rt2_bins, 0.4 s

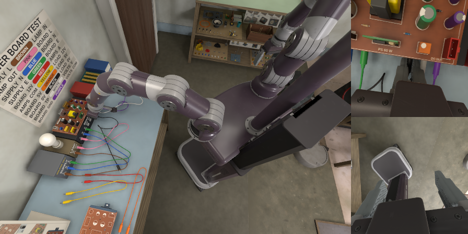R 188 -354 226, 0 0 -100, -35 -94 0, 94. L 495 572 49, 29 29 -91, 70 -71 0, 11. Base. Camera -81 448 872, 35 -27 -90, -56 -83 4

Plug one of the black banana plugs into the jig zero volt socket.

0 128 128 128 128 128 128 0 132 133 129 128 128 128 255 128 128 128
